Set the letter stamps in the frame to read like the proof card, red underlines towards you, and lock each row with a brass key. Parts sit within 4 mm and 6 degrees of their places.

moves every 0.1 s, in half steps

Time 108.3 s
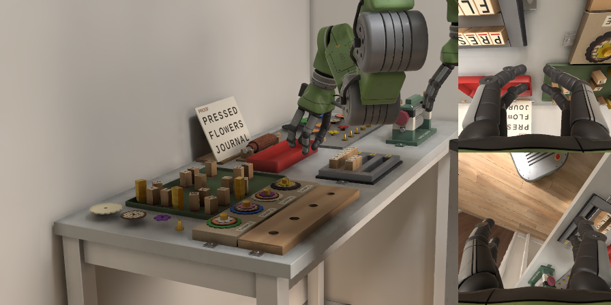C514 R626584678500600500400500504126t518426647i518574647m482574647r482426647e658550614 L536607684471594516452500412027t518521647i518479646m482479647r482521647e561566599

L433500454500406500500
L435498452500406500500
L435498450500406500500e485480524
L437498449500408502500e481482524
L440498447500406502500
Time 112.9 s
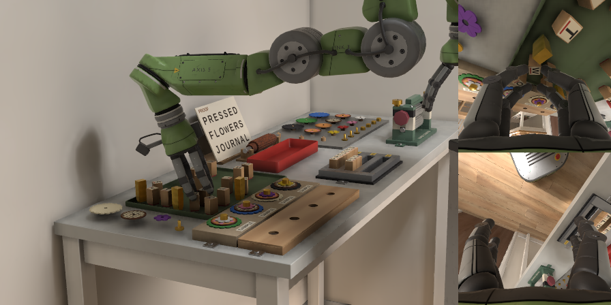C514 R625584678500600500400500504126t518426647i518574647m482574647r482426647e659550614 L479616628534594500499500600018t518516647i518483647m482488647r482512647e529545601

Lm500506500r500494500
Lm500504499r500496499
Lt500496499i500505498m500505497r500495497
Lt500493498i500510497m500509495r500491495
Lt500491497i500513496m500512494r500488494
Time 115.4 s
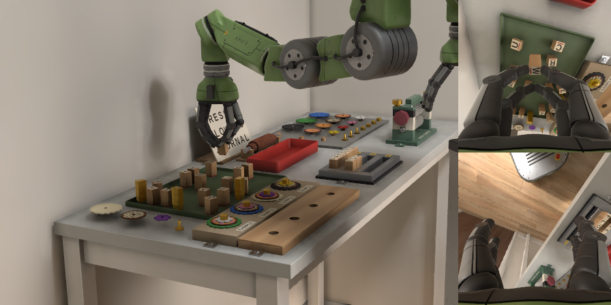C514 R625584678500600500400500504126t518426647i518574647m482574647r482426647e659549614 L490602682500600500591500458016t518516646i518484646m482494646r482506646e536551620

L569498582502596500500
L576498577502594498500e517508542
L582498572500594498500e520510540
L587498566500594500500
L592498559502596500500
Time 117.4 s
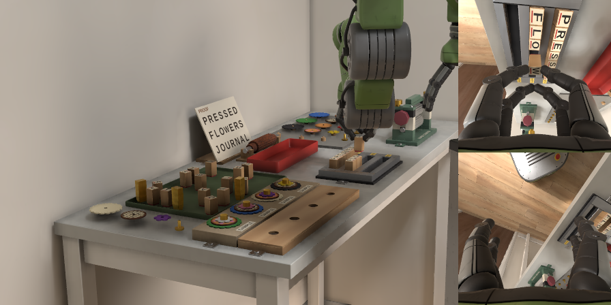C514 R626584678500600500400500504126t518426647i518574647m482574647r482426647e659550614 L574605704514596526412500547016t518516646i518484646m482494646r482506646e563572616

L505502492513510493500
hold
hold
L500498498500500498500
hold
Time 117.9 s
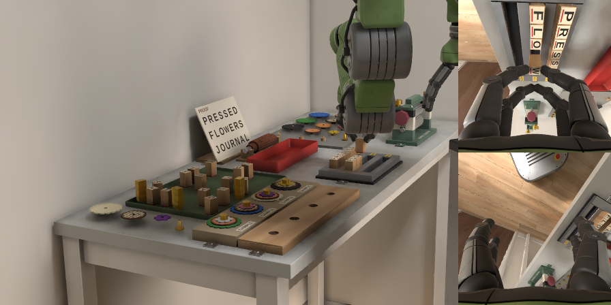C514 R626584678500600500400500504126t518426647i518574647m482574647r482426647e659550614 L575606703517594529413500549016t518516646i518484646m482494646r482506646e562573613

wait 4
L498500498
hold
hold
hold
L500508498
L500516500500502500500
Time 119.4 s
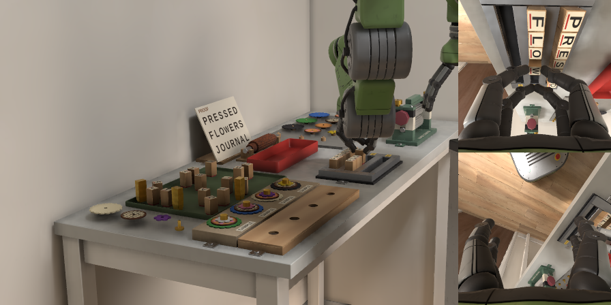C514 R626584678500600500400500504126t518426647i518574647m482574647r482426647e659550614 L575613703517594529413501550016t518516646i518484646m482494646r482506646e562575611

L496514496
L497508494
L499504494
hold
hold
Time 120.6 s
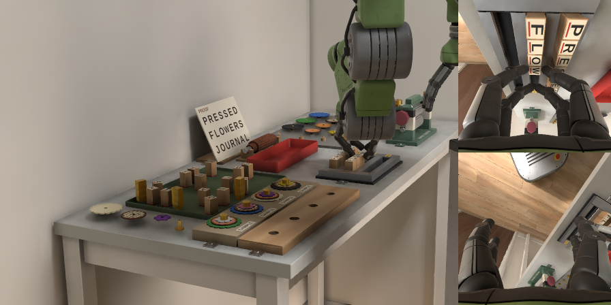C514 R626584678500600500400500504126t518426647i518574647m482574647r482426647e658550614 L574615703517594529413501550021t518519646i518482646m482492646r482508646e562576610

L500482498t500504500i500496500m500493500r500507500
L497478494t500503500i500497500m500488500r500512500
L487468488500498500500t500502500i500498500
L470460481500494500500
L444470463500488500500
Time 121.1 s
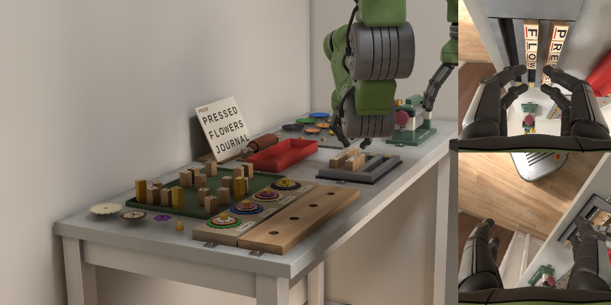C514 R626584678500600500400500504126t518426647i518574647m482574647r482426647e659550614 L570607700516594530412500547026t518521646i518480646m482481646r482519646e562575609

L417484446500482500500
L397494434500476500500
L385498427500474502500
L380502422498472502500
L378500422498472502500
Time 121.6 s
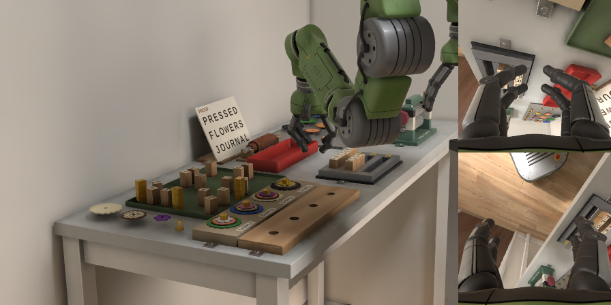C514 R625584678500600500400500504126t518426647i518574647m482574647r482426647e658550614 L541606682510594533404501527025t518521646i518480646m482480646r482520646e560575596

L378500422500472502500
L378502424500472502500
L382508424500472502500e499508494
L387512429498474502500
L404514439498478502500
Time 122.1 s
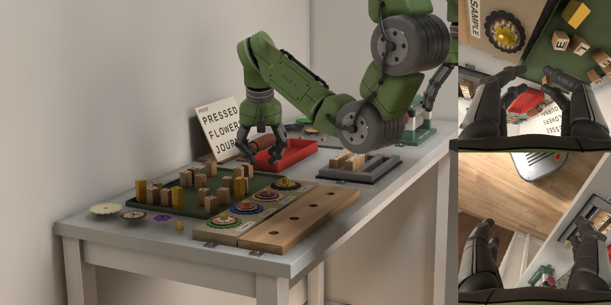C514 R625584678500600500400500504126t518426647i518574647m482574647r482426647e658550614 L510608664502594534400501503025t518521646i518480646m482480646r482520646e560576591

L429512454498484502500
L457508471500490502500
L479504486
L492502495
L498500498
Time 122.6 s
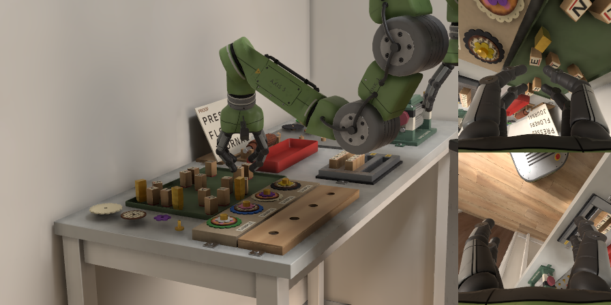C514 R625584678500600500400500504126t518426647i518574647m482574647r482426647e658550614 L501610658499594534400500497025t518521646i518480646m482480646r482520646e558577592

hold
hold
L500498498500498500500
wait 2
L502500500
L502502500
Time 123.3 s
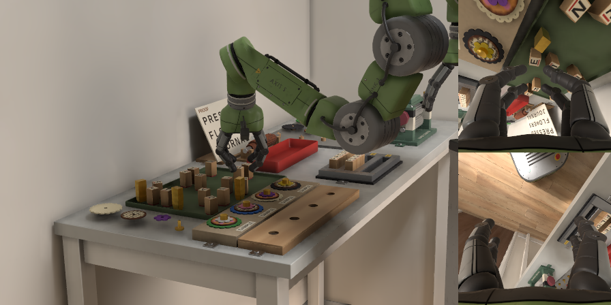C514 R625584678500600500400500504126t518426647i518574647m482574647r482426647e658550614 L501610658499594534400500496025t518521646i518480646m482480646r482520646e558577592

L500510498
L499520494
L500524496500498500500
L500522498t500498500i500502500m500502500r500498500
L500516498t500496500i500504500m500504500r500496500
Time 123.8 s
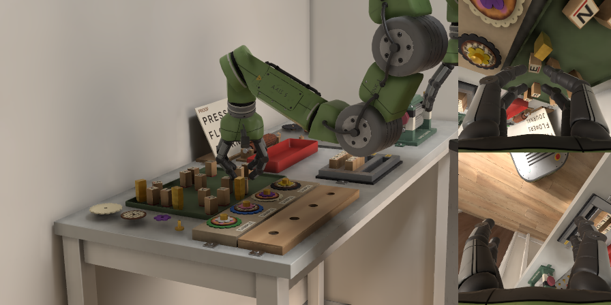C514 R625584678500600500400500504126t518426647i518574647m482574647r482426647e658550614 L501615658499594534400501495024t518520646i518480646m482481646r482520646e559578591

L500508498
Lt500496500i500504500m500504500r500496500
Lt500498500i500501500m500504500r500496500
Lt500501500i500499500r500496500
Lm500504500r500496500
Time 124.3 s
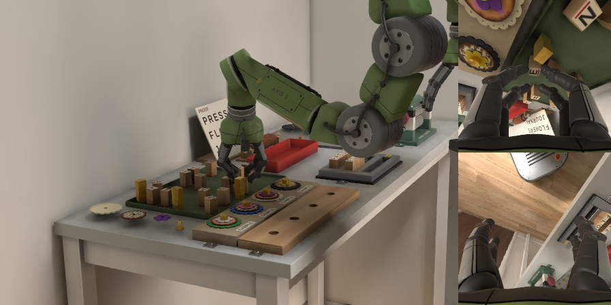C514 R625584678500600500400500504126t518426647i518574647m482574647r482426647e658550614 L501616658499594534400500495019t518517647i518482647m482486646r482514646e560578591

Lm500504500r500496500
Lr500496500
Lm500504500r500496500
Lm500504500r500496500
Lm500504500r500496500
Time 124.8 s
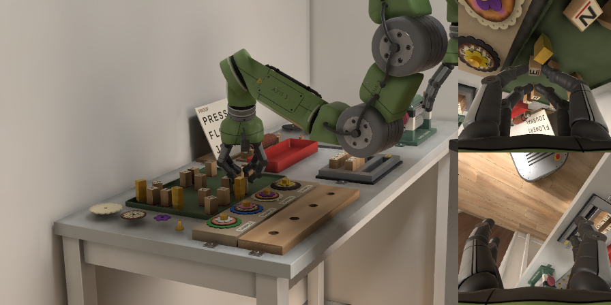C514 R625584678500600500400500504126t518426647i518574647m482574647r482426647e658550614 L501616658499594534400500495021t518518646i518482646m482491646r482509646e560578591

Lm500504500r500496500
Lt500497499i500505498m500503498r500496498
Lt500498500i500502500m500502500r500498500
Lm500503500r500498500
L500492498t500498499i500503499m500505498r500495498
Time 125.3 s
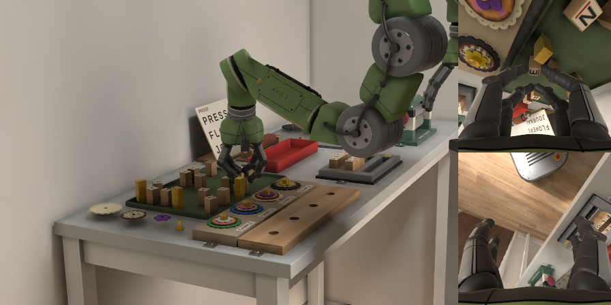C514 R625584678500600500400500504126t518426647i518574647m482574647r482426647e658550614 L501616658499594534400500495019t518517647i518483647m482493647r482507647e560578591

L500484498t500494498i500509497m500510495r500489495
L502464500t500492497i500513495m500514493r500486493
L506444503500496500500
L515438510500486500500t500492497i500512495r500486493
L526444517500470500500i500512496
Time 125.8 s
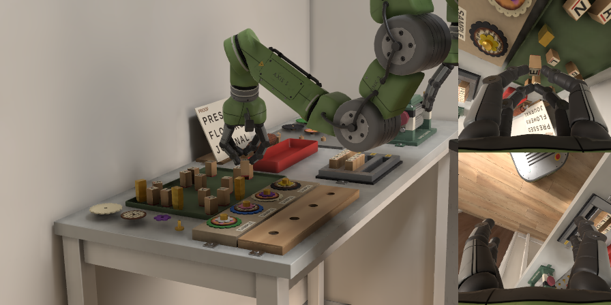C514 R625584678500600500400500504126t518426647i518574647m482574647r482426647e658550614 L502606659497594534400500491016t518516646i518485646m482494646r482505646e559576592

L545462531500448500500
L562480543500430500500
L575492553500416498500
L580496555500406498500e499492512
L584500556502402500500e492488535
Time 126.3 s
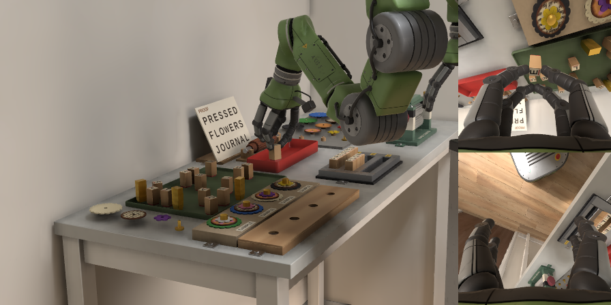C514 R626584678500600500400500504126t518426647i518574647m482574647r482426647e658550614 L520600671475594522433499426016t518516646i518485646m482494646r482505646e561573591

L586500558502400500500e493482562
L588500556502402498500
L590500554502402498500
L592500555502400498500
L592498555502400498500
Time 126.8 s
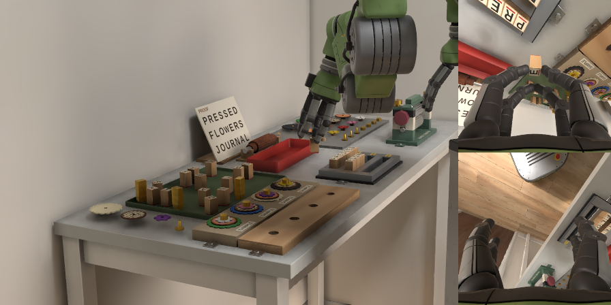C514 R625584678500600500400500504126t518426647i518574647m482574647r482426647e659550614 L543601685466594495515500401016t518516646i518485646m482494646r482505646e562563612

L593500553500402498500
L595504551500402498500
L593510551502404498500
L589516548502408498500
L574520541502422498500
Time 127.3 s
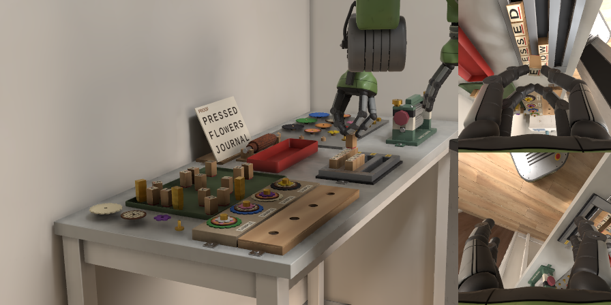C514 R626584678500600500400500504126t518426647i518574647m482574647r482426647e659550614 L568603698481594471584500446016t518516646i518485646m482494646r482505646e569541638

L557520531502442498500e510476555
L534516518502464498500e505498531
Re500498502 L515510508502480498500e500510514
hold
L498500498502498498500
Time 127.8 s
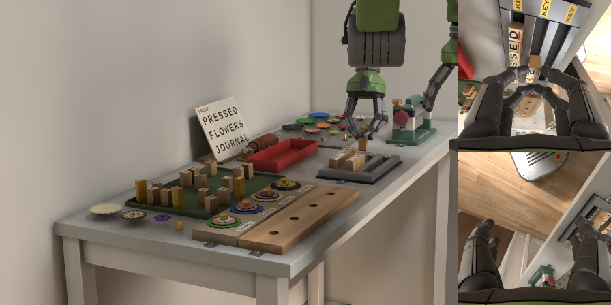C514 R626584678500600500400500504126t518426647i518574647m482574647r482426647e659549614 L575606702488594468594501467016t518516646i518485646m482494646r482505646e570539646

L498500498
hold
hold
hold
L500506498496512502500
L500516498492520503500
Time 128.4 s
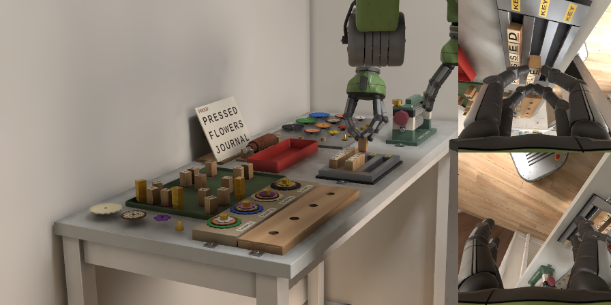C514 R626584678500600500400500504126t518426647i518574647m482574647r482426647e659550614 L575607702486593467593500462016t518516646i518485646m482494646r482505646e571539647

L500524500494516503500
L500526500
L498526498
L498524496
L496520496
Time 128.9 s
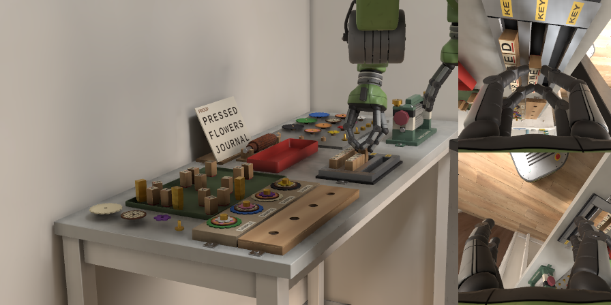C514 R626584678500600500400500504126t518426647i518574647m482574647r482426647e659550614 L574614702484592466591500458016t518516646i518485646m482494646r482505646e572542649

L497514494
L497508494
L499504494
hold
hold
L498498498
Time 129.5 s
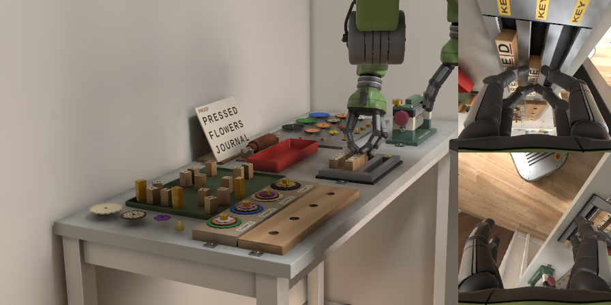C514 R626584678500600500400500504126t518426647i518574647m482574647r482426647e659550614 L574615702484593466591500458016t518516646i518485646m482494646r482505646e572544648

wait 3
L500500498t500496499i500506498m500507497r500493497
L500502498t500499500i500501500m500501500r500499500
Lt500501500i500499500m500499500r500501500
L498500498t500502500i500498500m500498500r500501500
L498494498t500502500i500497500r500502500
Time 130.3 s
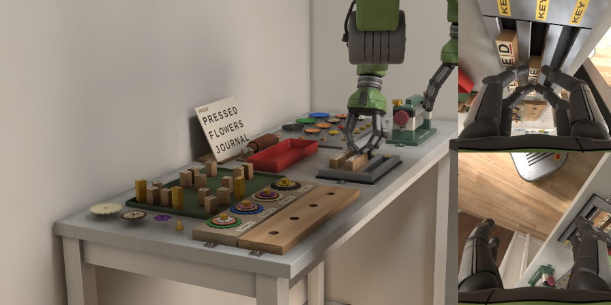C514 R626584678500600500400500504126t518426647i518574647m482574647r482426647e659550614 L574615702484593466591501458019t518518646i518484646m482492647r482507647e572544648

L498488498t500499499i500499500m500501499r500499499
L498484498t500504499i500495500m500495499r500506499
L496480496500502500500t500504500m500488500r500512500
L485468492500508500500t500502501i500498501
L467460486500516500500t500499501m500492501r500508501
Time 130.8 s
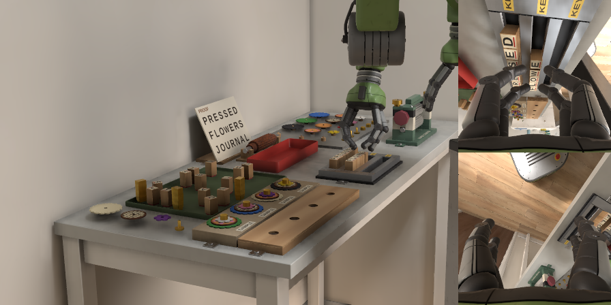C514 R626584678500600500400500504126t518426647i518574647m482574647r482426647e659550614 L573611701483593466590501456027t518522646i518479646m482483646r482517647e571542647

L436468477500528498500i500501500r500504500
L409484468500540498500
L384494461500552500500m500499500
L370498457502560500500
L364500456500564500500
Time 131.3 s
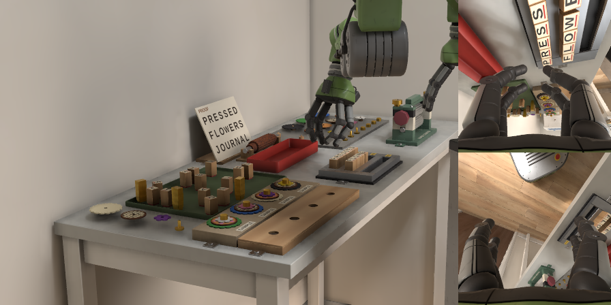C514 R626584678500600500400500504126t518426647i518574647m482574647r482426647e659549614 L548606694473593477566500425025t518520647i518480646m482480647r482520647e563550632

L364500456500564500500
L364502456500564500500e469566434
L368502457500564500500
L372508459500562500500
L377510462502558500500
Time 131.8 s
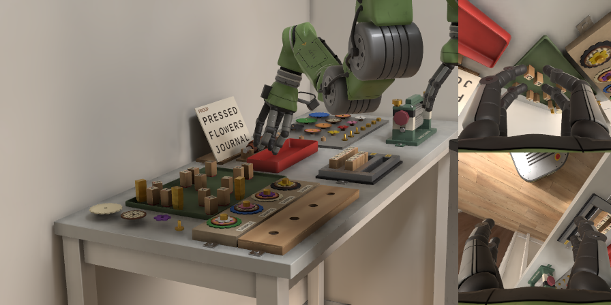C514 R626584678500600500400500504126t518426647i518574647m482574647r482426647e659550614 L512607684467594495514500401025t518520647i518480646m482480647r482521647e554565615

L399512468502548500500
L422512475500538502500
L453510487500524502500
L479506494
L494500497502504502500
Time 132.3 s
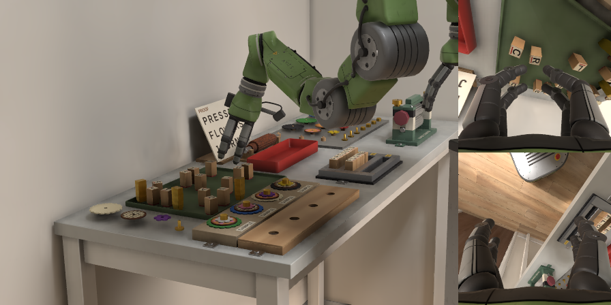C514 R625584678500600500400500504126t518426647i518574647m482574647r482426647e659550614 L494610679467594505485500401025t518520647i518480646m482480647r482521647e551569610

hold
L502498498500500500500
hold
hold
L500500498
hold
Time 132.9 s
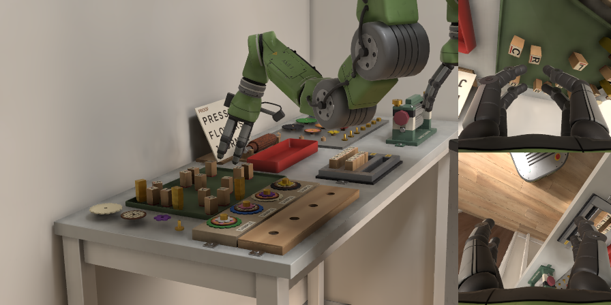C514 R625584678500600500400500504126t518426647i518574647m482574647r482426647e659550614 L494610679467594505485500401025t518520647i518480646m482480647r482521647e551569610

hold
L500510498
L498520498
L498526498
L498522498t500497500i500502500m500503500r500497500
